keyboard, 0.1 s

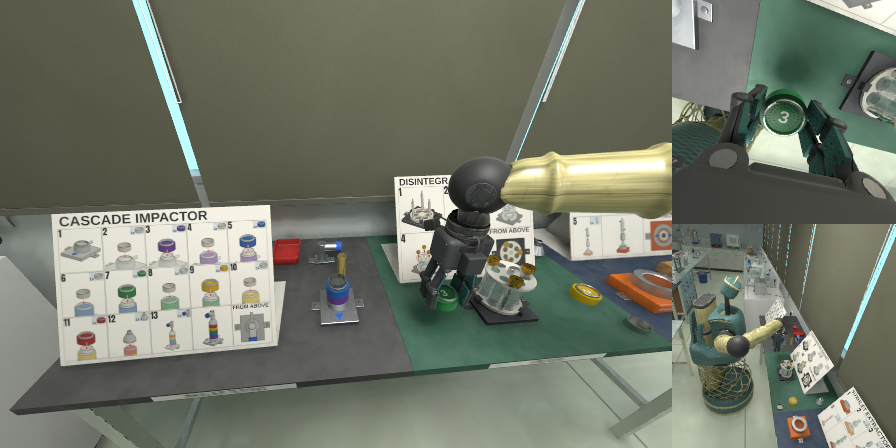R 221 354 324, 1 100 0, 100 -1 9, 53. Base. Camera 471, 0 51 86, 100 0 0

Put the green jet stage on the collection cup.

> a23 r5 w7 x8
